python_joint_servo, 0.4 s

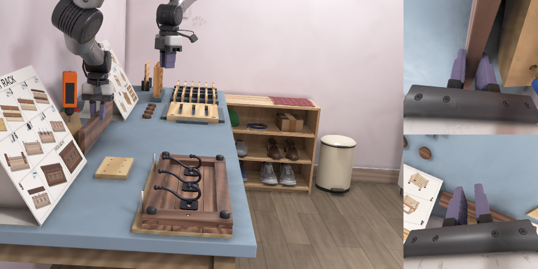R joints -47 61 -39 136 1 -65 28, 20 -290 229, 0 0 -100, -64 77 0, 15. L joints 30 1 -103 74 32 -69 2, 227 -86 78, 0 0 -100, 100 0 0, 18. Torso joints 763. Base. Camera -96 1559 462, -1 -97 -25, -100 0 6
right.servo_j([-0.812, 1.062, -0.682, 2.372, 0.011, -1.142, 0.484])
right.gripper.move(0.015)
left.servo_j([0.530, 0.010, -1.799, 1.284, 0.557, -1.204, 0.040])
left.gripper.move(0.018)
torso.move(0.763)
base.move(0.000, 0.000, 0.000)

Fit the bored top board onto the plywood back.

right.servo_j([-0.812, 1.060, -0.684, 2.371, 0.010, -1.142, 0.483])
left.servo_j([0.585, 0.157, -1.801, 1.644, 0.548, -1.380, 0.146])
left.gripper.move(0.000)
